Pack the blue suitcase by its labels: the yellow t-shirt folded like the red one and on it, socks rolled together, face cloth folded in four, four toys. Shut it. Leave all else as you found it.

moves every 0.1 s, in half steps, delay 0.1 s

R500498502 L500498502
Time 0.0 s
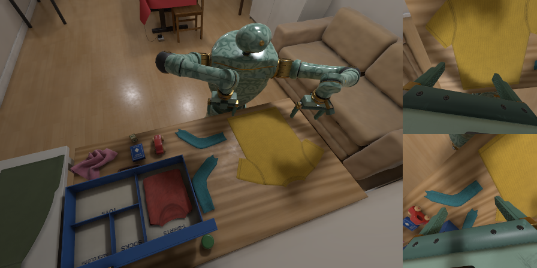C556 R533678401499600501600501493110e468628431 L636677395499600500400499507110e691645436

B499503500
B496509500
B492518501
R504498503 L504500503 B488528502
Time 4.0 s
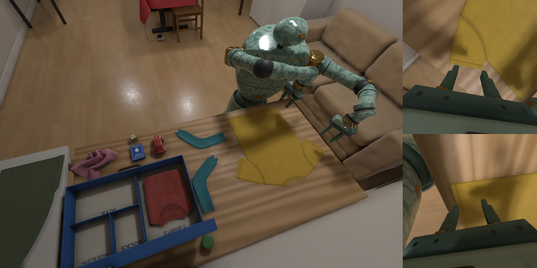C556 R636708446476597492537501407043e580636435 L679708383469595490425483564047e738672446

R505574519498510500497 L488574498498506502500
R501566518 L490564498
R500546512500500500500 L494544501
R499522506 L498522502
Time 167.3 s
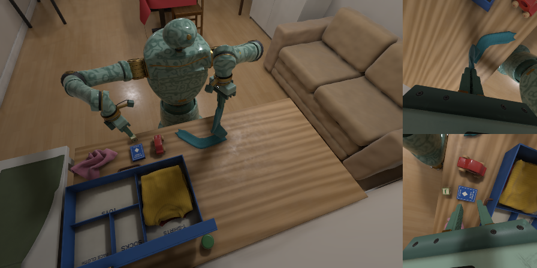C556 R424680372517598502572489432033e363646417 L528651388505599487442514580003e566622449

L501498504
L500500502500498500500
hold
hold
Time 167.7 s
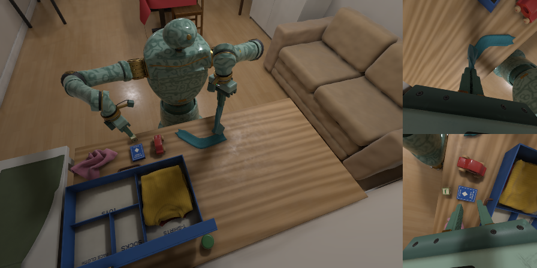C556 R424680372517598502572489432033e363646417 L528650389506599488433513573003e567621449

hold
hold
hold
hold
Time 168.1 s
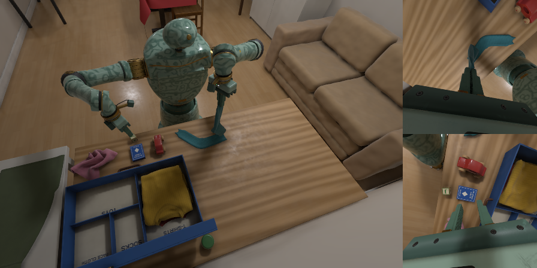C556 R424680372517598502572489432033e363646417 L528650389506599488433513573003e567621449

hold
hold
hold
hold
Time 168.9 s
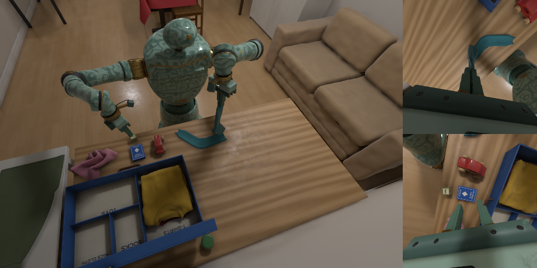C556 R424680372517598502572489432033e363646417 L528650389506599488433513573003e567621449

hold
hold
hold
hold
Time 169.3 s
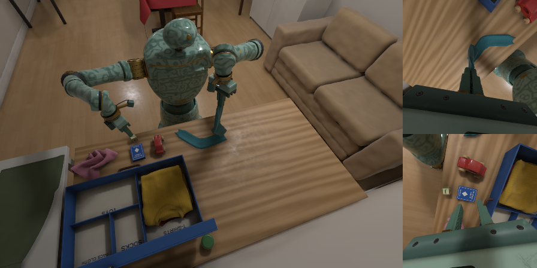C556 R424680372517598502572489432033e363646417 L528650389506599488433513573003e567621449

hold
hold
hold
hold
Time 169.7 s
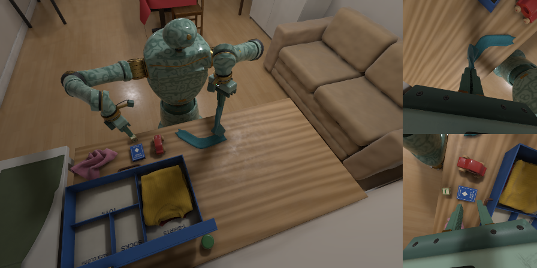C556 R424680372517598502572489432033e363646417 L528650389506599488433513573003e567621449

hold
hold
hold
hold
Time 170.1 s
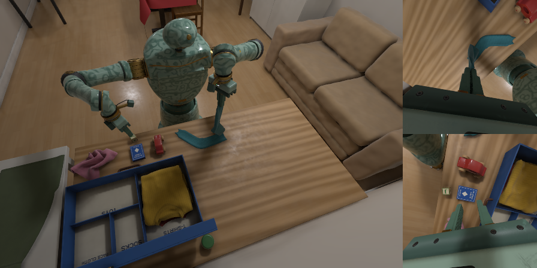C556 R424680372517598502572489432033e363646417 L528650389506599488433513573003e567621449

hold
hold
hold
hold
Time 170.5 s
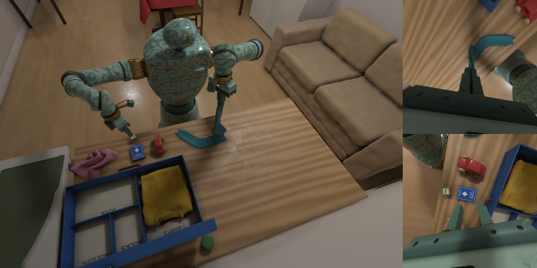C556 R424680372517598502572489432033e363646417 L528650389506599488433513573003e567621449

hold
L512500502500494500500
L524502502500486502500
L532504504499480504500
L534506504497476504500
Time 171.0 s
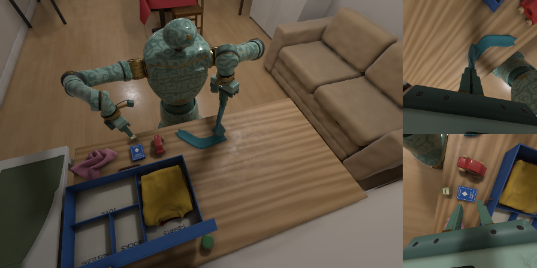C556 R424680372517598502572489432033e363646417 L532651389506599489428512568003e568622450

L532508504498474502500
L528510503498472502500
L522514502498472502500
L516516503497474504500
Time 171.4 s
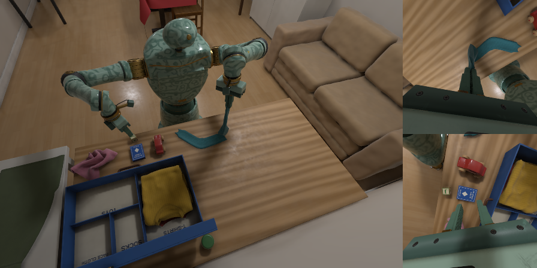C556 R424680372517598502572489432033e363646417 L537653390506599488417512555003e573622453

L512516502499474504500
L509516504499474504500
L506518503498474502500
L504520501498472502500
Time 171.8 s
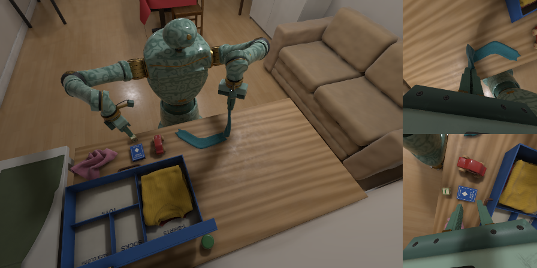C556 R424680372517598502572489432033e363646417 L540657390506599488407510536003e575622454

L500522502498474502500
L496526501500478502500
L484532501500488500500
L472538499502496498500
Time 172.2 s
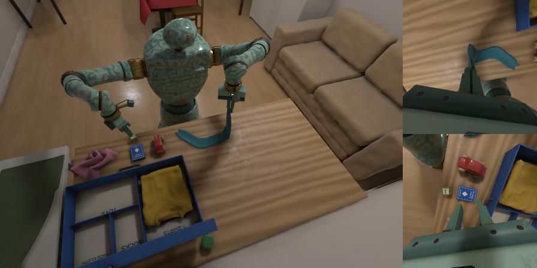C556 R424680372517598502572489432033e363646417 L540661390507599488402509520003e576623455

L462538499503500496500
L457536500
L455534500500500498500
L455532500502500498500
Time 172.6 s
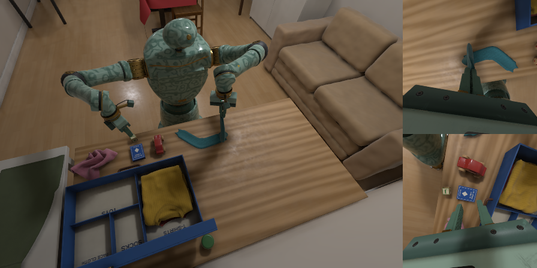C556 R424680372517598502572489432033e363646417 L533670390509599490402511518003e573625451

L454530498
L456528498500500498500
L464522499500500498500
L476514500
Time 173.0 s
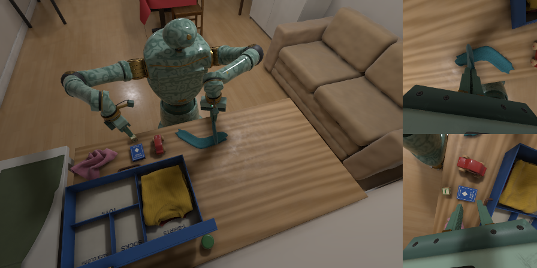C556 R424680372517598502572489432033e363646417 L523677389511599492402512518003e568626446

L488506500
hold
hold
hold
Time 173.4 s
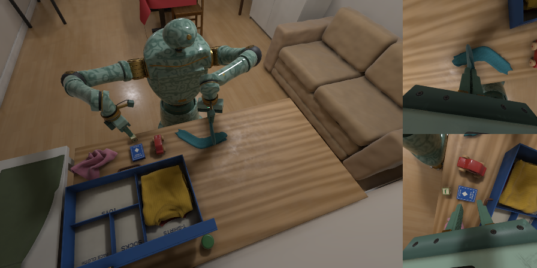C556 R424680372517598502572489432033e363646417 L520678389511599492402512518003e565627444

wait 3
L490506500500502500500
L480512500500506498500
L469518501500510498500
L464524499500512498500
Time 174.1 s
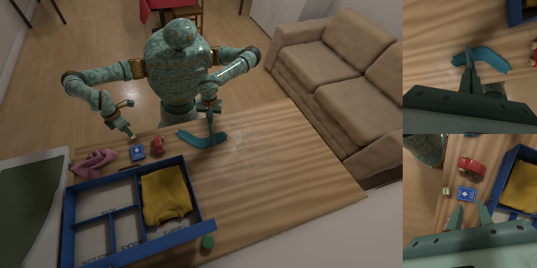C556 R424680372517598502572489432033e363646417 L518680388511599492403513521003e564627443

L461528501501512496500
L461528501501512496500
L463528503500514498500
L462528505500514498500
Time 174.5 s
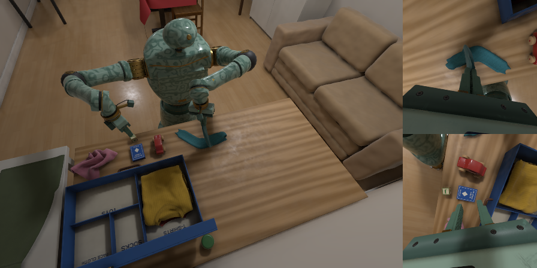C556 R424680372517598502572489432033e363646417 L510686388513599492405515529003e559630439

L464528508500514498500
L462530509500514498500
L466532510500514498500
L466532510500514498500
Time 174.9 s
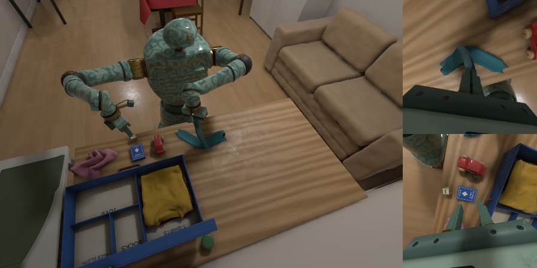C556 R424680372517598502572489432033e363646417 L502692389514599491409516539003e554633436

L467532512500512498500
L469532515500510498500
L470532517500508498500
L470534519500508498500
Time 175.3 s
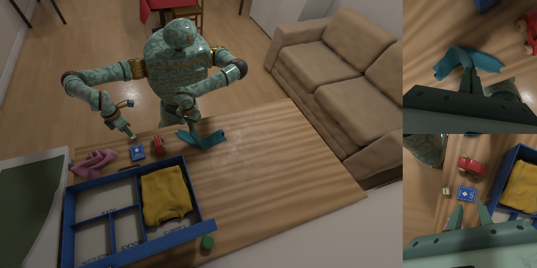C556 R424680372517598502572489432033e363646417 L496699391514598490413517547003e550637433

L472534521500508498500
L473534524500506498500e488524490
L475532524500506500500e484522489
L475532524500506500500
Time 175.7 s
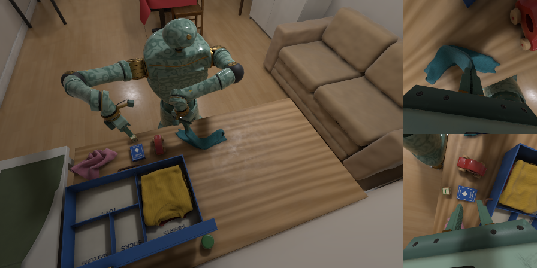C556 R424680372517598502572489432033e363646417 L489707395516598490416519551003e546641431

L476534522500506500500
L476534522500506498500
L476536522
L476536522
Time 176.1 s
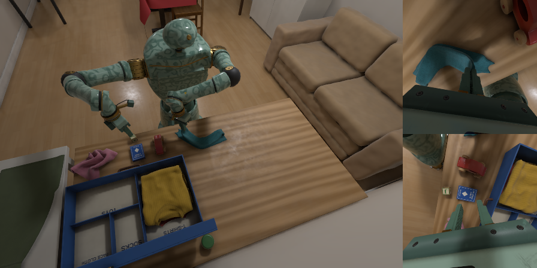C556 R424680372517598502572489432033e363646417 L484714400516598489419519555003e542644429

L476536522
L478536520
L485530518
L490518512
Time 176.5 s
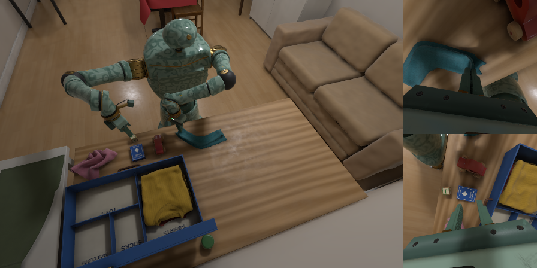C556 R424680372517598502572489432033e363646417 L479722404516598490419519555003e537648427

L495508507
hold
hold
hold
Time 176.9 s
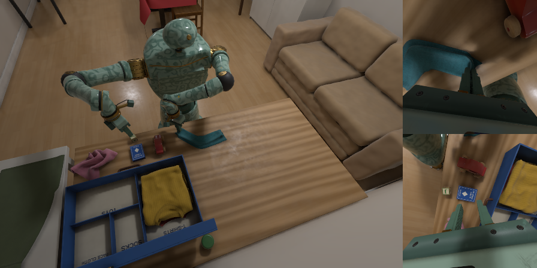C556 R424680372517598502572489432033e363646417 L478725406516598490419519555003e536650427

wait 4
L500500500500500500506
L500502502498500500519
hold
L497502504500500500514
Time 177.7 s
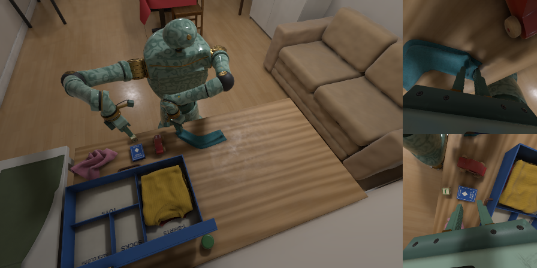C556 R424680372517598502572489432033e363646417 L478725406516598489419519555022e536650427

hold
L495500503500500502514
L493498505
L493498507500500500506
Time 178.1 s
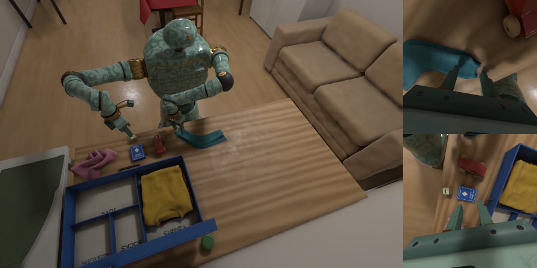C556 R424680372517598502572489432033e363646417 L477726406516598489419519555050e536650427

L493498507
hold
L498500502
hold
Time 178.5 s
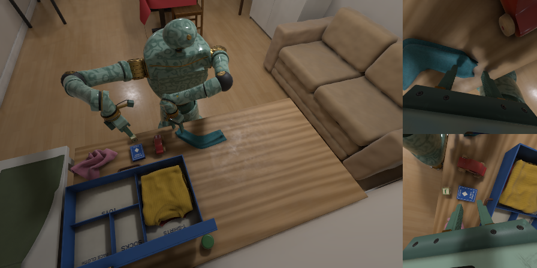C556 R424680372517598502572489432033e363646417 L476726407516598489419519555056e534650427

L500500502
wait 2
L504504499500500502500
L507508497502500502500
L504506499
hold
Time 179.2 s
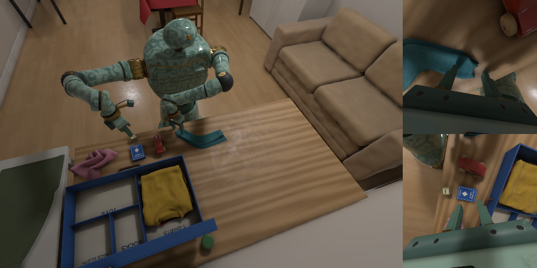C556 R424680372517598502572489432033e363646417 L476727407515598490419518555056e535651427

R500498502
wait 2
L502502500
L502504500
L502504500
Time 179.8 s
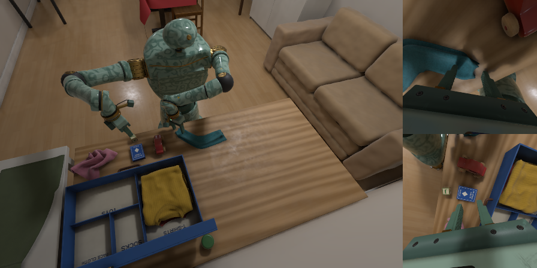C556 R424680372517598502572489432033e363646417 L476727406515598490418518555056e536651427

L500504502
L500504500
L500506500
hold
L500504500500500500495
L502504500
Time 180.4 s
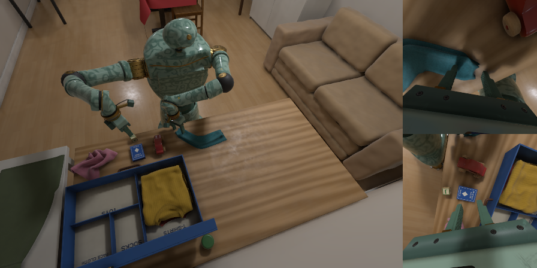C556 R424680372517598502572489432033e363646417 L477728406514598490418517555055e536652427

L505502497500500500495
L507502497
L507502495498500498494
L507500495
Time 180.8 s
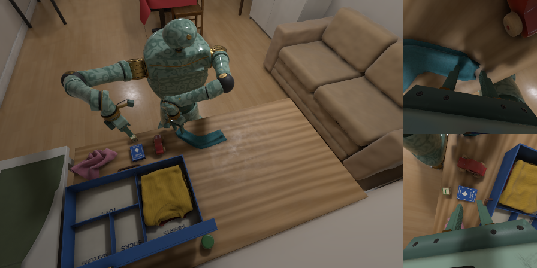C556 R424680372517598502572489432033e363646417 L477728406514599491418516555045e537652427

L507500495498500500495
L509502496
L507500497500500500493
L507502497
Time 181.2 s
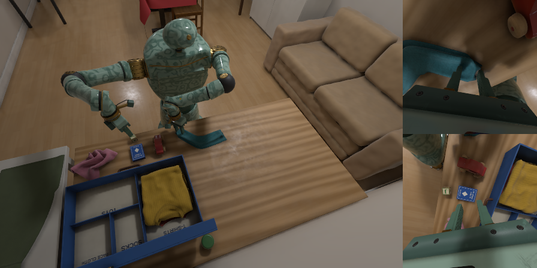C556 R424680372517598502572489432033e363646417 L478728405514599490418517555035e538652427

L505500497500500500495
L507502497
L507500497500500500494
L507500497
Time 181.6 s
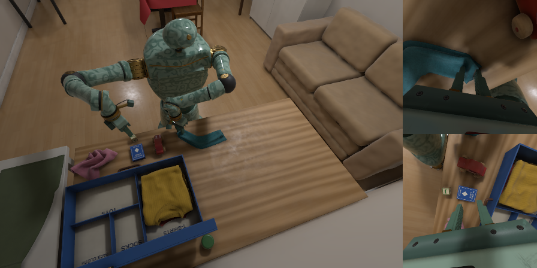C556 R424680372517598502572489432033e363646417 L479728404514599490418517555023e539653427

L505500497
L504502499
L502504498498500498491
L502504500498500498491
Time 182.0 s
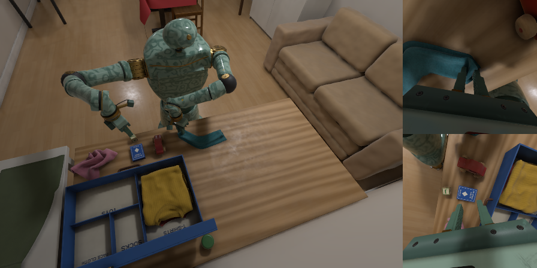C556 R424680372517598502572489432033e363646417 L481729404514599490418517555017e540653427

L500504502500500500495
hold
hold
hold
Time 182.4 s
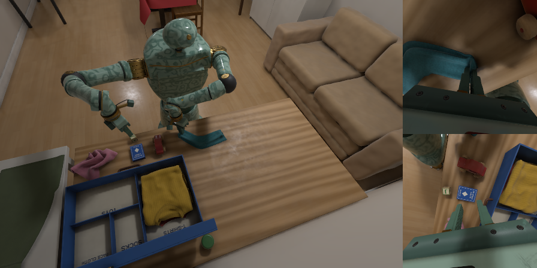C556 R424680372517598502572489432033e363646417 L481729404515598490419518555004e539653427

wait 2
L502490498
L507476497502500502500
L511462494
L516452493502498502500
L516446489
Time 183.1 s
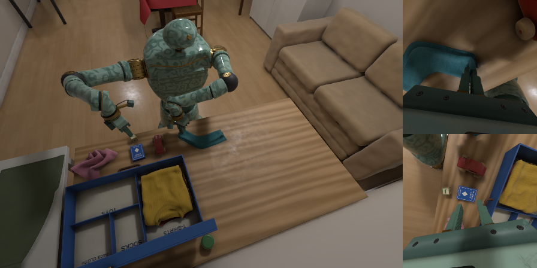C556 R424680372517598502572489432033e363646417 L482724403513599490418517555004e541650427

L518446489502500500500
L521446487502500500500
L521448487
L523448486502500500500
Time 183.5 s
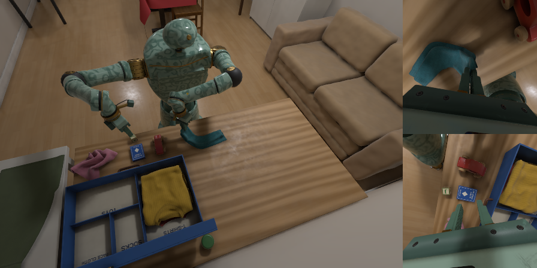C556 R424680372517598502572489432033e363646417 L486713400512599492418515555004e545644430

L523450486
L519462487
L514474492500500500500
L507486497
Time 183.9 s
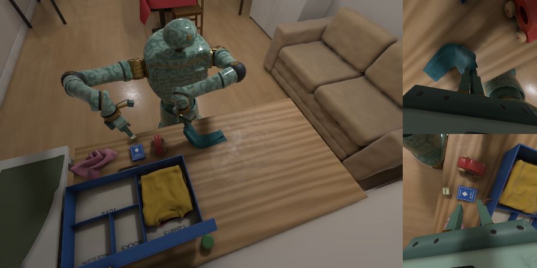C556 R424680372517598502572489432033e363646417 L491703397512599492418514556004e549639432

hold
hold
hold
R506494499502500498500 L511484496500504502500
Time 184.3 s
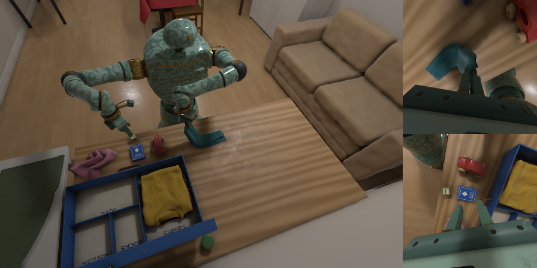C556 R424680372517598502572489432033e363646417 L491702397512599492418514555004e549638432

R514486499503502494500 L522468490500508502500
R525480498505504493500 L533452486500510500500
R529478495506506491500 L540444483500512500500
R533476496508508489500 L542438481500516500500
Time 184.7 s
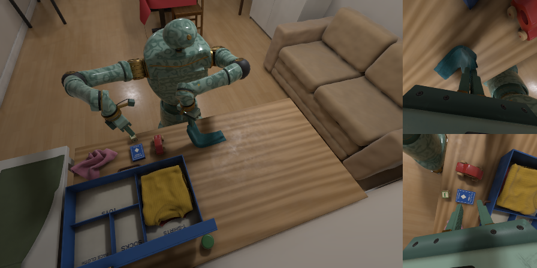C556 R427678371520598504571488430033e365645416 L496696395511599492421514559004e553636434

R540476495508508487500 L544438480500518500500
R543476496511508484500 L540444481500518500500
R545476496512510478500 L533452484500516500500
R545478496515510474500e512500490 L529458487498514500500
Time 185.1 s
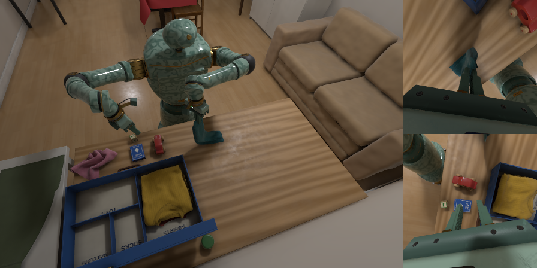C556 R436672370531594511565487425033e369644412 L506682390509599490430513570004e559633437

R545480498515510474500e510508488 L525462488498514500500
R549480499515510474500e510512488 L524466490498514498500
R549482499515510472500 L522470490500514498500
R549482499515510472500 L520472489500512500500
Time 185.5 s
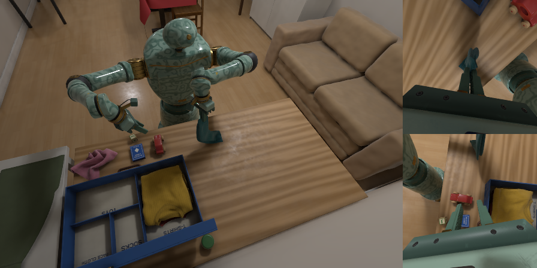C556 R445668370547587517557485420033e372645409 L510675388508599488436514576004e561631439

R551482499513512472500 L518474491500512500500
R553484499513510472500 L518476493498514498500
R553486501515510472500 L518476493498514498500
R555486502515510472500 L516476491498512500500
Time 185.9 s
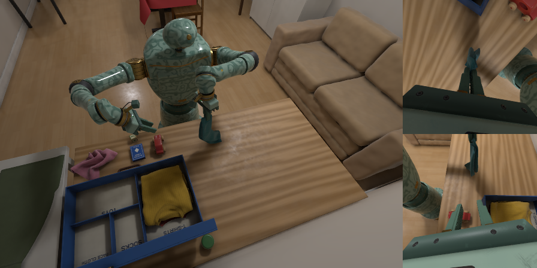C556 R457664369566572523547484413033e374649406 L515669385508599487445515582004e562630440

R555486502513510472503 L514476492500512500500
R555488502513508472500 L516476493500512498500
R555490502512504470500 L514478492498512498500
R557490502510502469500 L514478492498512500500
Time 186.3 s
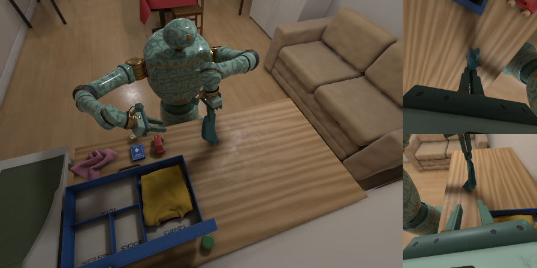C556 R469662370580555525539486409036e376655404 L518664384507599486452515587004e563630441

R557490502508500469500 L514478492500512500500
R558490502508500469500e517530487 L514478492500512500500
R560492503508500467503e519532487 L512480492498510500500
R562492505508500467500 L511482494498510498500
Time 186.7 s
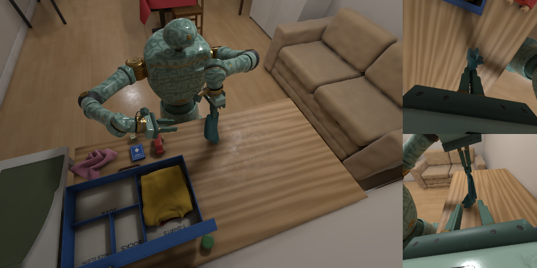C556 R480660370589537528536484408036e379661401 L521661382506599486459516590004e563629441

R562492505508500469500 L511482494498510498500
R562494505510502469500 L509482494498512500500
R560496505510502469500 L509484494498512500500
R548496505507500475500 L509488496500508500500
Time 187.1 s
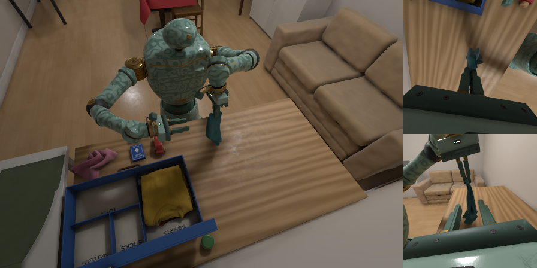C556 R494659371595511530531483406039e385669397 L523656380505599484467517593004e563629441

R534496504503500482500 L504490499500506500500
R518498503 L502494500
hold
hold
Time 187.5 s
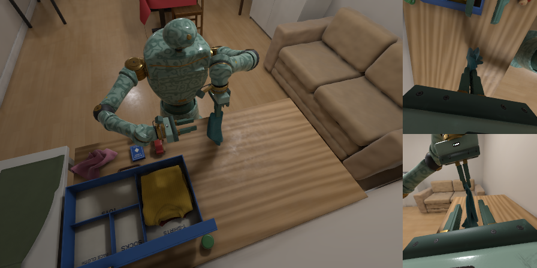C556 R501658371595500530530482406039e391676396 L525655379504599483470517594004e563629441

hold
hold
hold
R499498504
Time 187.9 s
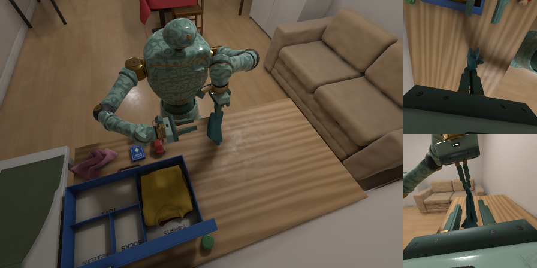C556 R501658371595500530529482406039e391676396 L525655379504599483470517594004e563629441

hold
hold
R502498502
hold
hold
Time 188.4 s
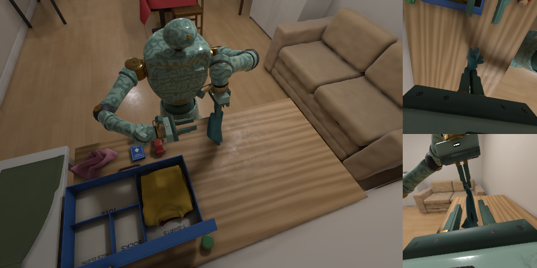C556 R501658372595500530529482406039e391676396 L525655379504599483470517594004e563629441

hold
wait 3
R509498506
R523498510
R536498515 L500498502
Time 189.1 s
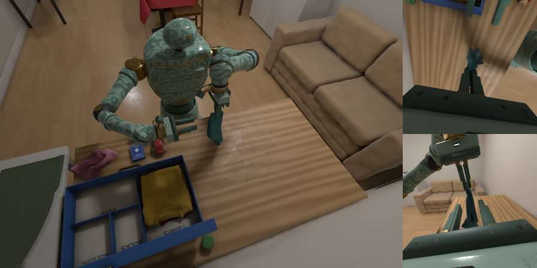C556 R501658372595500530529482406039e391676396 L524655379504599483470517594004e563629441

R546498516
R548498517500500498500
R548498517500500498497
R548498517
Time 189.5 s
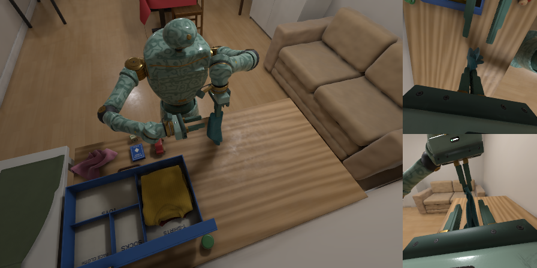C556 R509658375595500530530482406039e397676394 L524655379504599484470517594004e563629441

R548498517500502500492e530490491
R550500517
R548498517500500500497
R536498513
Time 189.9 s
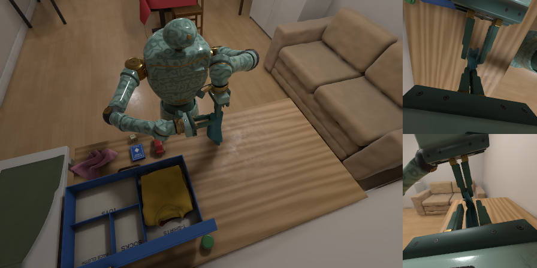C556 R521658379595500530529483406029e404675392 L524655379505599483470517594004e563629441

R525498507
R511498504
hold
hold
